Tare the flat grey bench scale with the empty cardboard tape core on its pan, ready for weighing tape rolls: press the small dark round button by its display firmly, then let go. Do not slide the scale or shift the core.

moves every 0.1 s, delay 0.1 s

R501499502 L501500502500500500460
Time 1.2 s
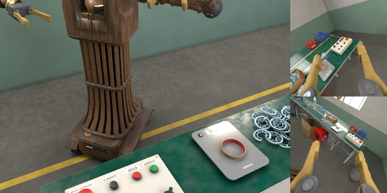C538 R396608513582523448451484414100e317559602 L519575465474532409405506530100e579605555

L505505497502498500460
L510515490504496501460
L517531481508493501460
L522544474511490501460
L525555470514488501460
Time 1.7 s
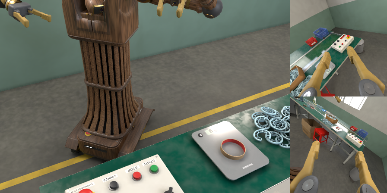C538 R396608513582523448451485414100e317559602 L522581461478537410403504525040e579605556

L526560470515487501468
L526564471515486501500
L526565473515486501500
L525566474515486501500
L524565475515486502500
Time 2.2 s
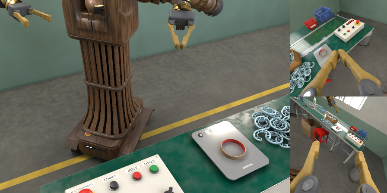C538 R396608513582523448451485414100e317559602 L531606449493555417400499508000e580603555

L523565475515486502500
L523565474515486501500
L522565474515486501500
L522565473515486501500
L520560474514487501500
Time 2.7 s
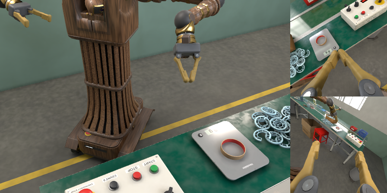C538 R396608513582523448450485414100e317559602 L540633437507571430401498488000e577593546

L518554475513488501500
L514544479511490501500
L511533483508492501500
L506521490505495501500
L503510496
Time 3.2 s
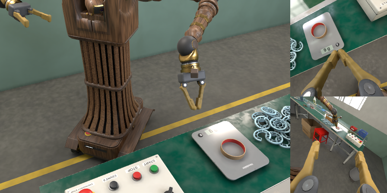C538 R396608513582523448450485414100e317559602 L547653428515582444404500474000e567582529

L501503500501499500500
hold
hold
hold
hold
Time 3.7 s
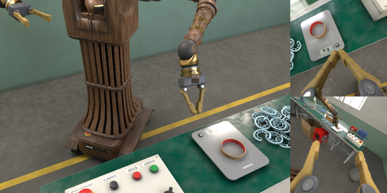C538 R396608513582523448451485414100e317559602 L547655426516583446404500472000e564581526

hold
L502498504
L502498505
hold
L502498504
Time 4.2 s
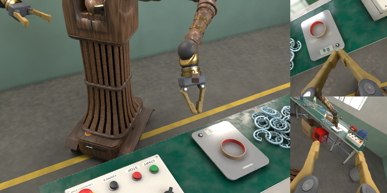C538 R396608513582523448451485414100e317559602 L547655427516583446404500472000e565581526

hold
hold
L504502497
L506506490
L509511483
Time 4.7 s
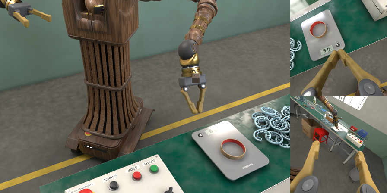C538 R396608513582523448451485414100e317559602 L548655426515583446404500472000e565581526

L510515479
L510519479
L509523482
L507524487
L505522493
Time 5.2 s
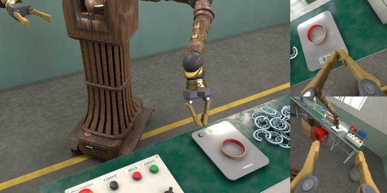C538 R396608513582523448451485414100e317559602 L551663417515583446404500472000e557582518

L503519498
L502516502
L501513503
L500511504
L500506504
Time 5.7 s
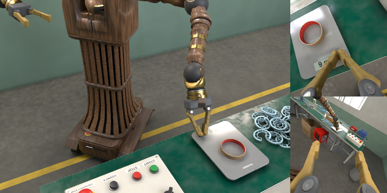C538 R396608513582523448451485414100e317559602 L552671415515583446404500473000e553587514

hold
hold
L500502505
L500493504
L500481505
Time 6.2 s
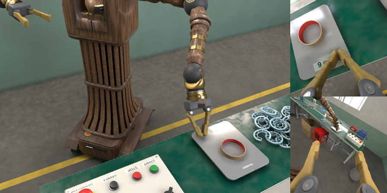C538 R396608513582523448451485414100e317559602 L552671415515582446404500472000e552587513

L499464510
L498453515
L497461515
L499477511
hold
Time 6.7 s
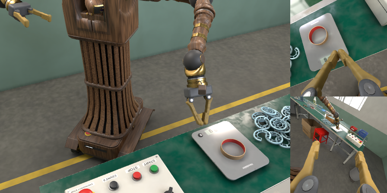C538 R396608513583523448451485414100e317559602 L551659417515582446404500473000e558582518

hold
hold
L498485511500500500540
L496472519500500500540
L493458529500500500540
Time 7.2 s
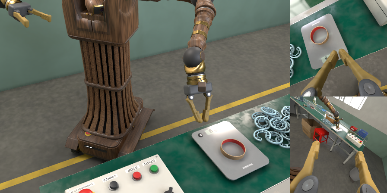C538 R396608513582523448451485414100e317559602 L551656419515583446404500473011e559581520

L492452534500500500540
L492454533500499500540
L494460529501499500540
L496473520
L499485512
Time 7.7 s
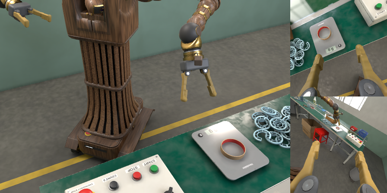C538 R396608513583523448451485414100e317559602 L548639430516582445404500472100e568579531

hold
hold
hold
hold
hold
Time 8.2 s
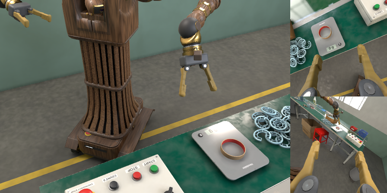C538 R396608513582523448451485414100e317559602 L547637431516583446404500472100e570580533

hold
hold
hold
hold
hold
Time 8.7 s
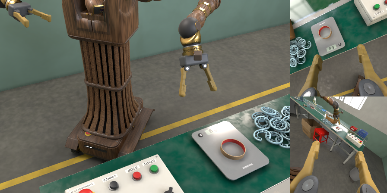C538 R396608513582523448451485414100e317559602 L547637431516583446404500472100e570579533

hold
hold
hold
hold
hold
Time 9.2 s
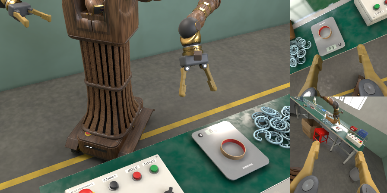C538 R396608513582523448451485414100e317559602 L547637431516583446404500472100e570579533

done
